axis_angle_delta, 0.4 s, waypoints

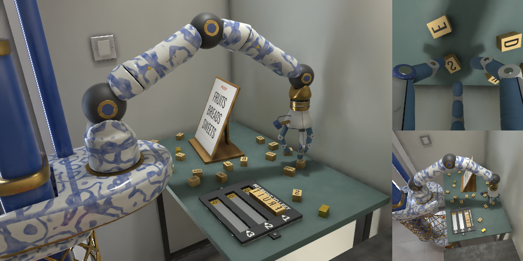R 631 -110 57, -1 0 -100, 49 87 -1, 44, tips 0 -30 147, 27 15 146, -26 15 147. Base. Camera -68 -804 523, 40 84 -36, 89 -46 -8

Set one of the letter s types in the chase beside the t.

position: -0.1 0.0 -0.8; rotation: -0.16 -0.55 -0.82 0.2; gripper: 4.5; thumb: 0.0 0.0 0.0; index: 0.0 0.0 0.0; middle: -0.1 0.0 0.0
base: 0.0 0.0 0.0
